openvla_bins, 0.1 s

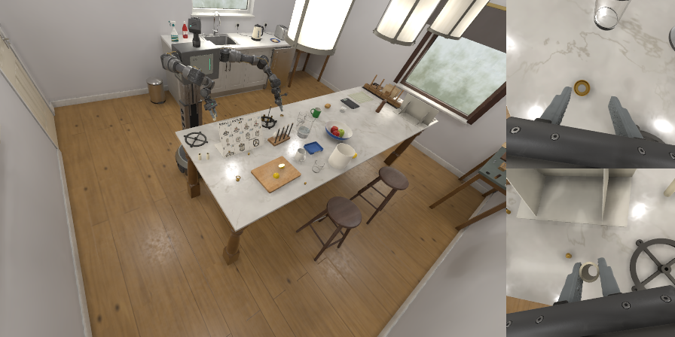R -337 -459 1848, 28 84 47, -59 54 -60, 25. L 306 -643 2255, 37 64 68, -7 74 -66, 60. Base. Camera 1303, 16 -65 -74

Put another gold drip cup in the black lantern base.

128 128 128 128 128 128 1 132 130 134 128 126 128 138 128 128 128
